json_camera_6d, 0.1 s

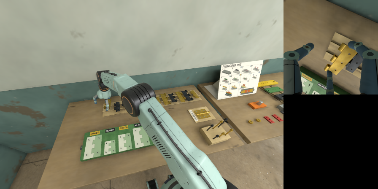R -292 66 784, -25 69 67, 96 11 25, 106, tips 0 -58 148, 55 27 147, -56 28 147. Base. Head -12 46. Camera 1538, 0 -70 -72
{"arm": {"position": [-0.292, 0.066, 0.784], "rotation": [-0.094, -0.710, 0.698, 0.963, 0.114, 0.246], "gripper": 0.106, "thumb": [0.000, -0.058, 0.148], "index": [0.055, 0.027, 0.147], "middle": [-0.056, 0.028, 0.147]}, "base": [0.000, 0.000, 0.000], "head": [-0.201, 0.800]}

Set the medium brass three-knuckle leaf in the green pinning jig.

{"arm": {"position": [-0.291, 0.066, 0.784], "rotation": [-0.095, -0.710, 0.698, 0.963, 0.113, 0.246], "gripper": 0.091, "thumb": [0.000, -0.059, 0.148], "index": [0.041, 0.024, 0.147], "middle": [-0.043, 0.025, 0.148]}, "base": [0.000, 0.000, 0.000], "head": [-0.200, 0.799]}
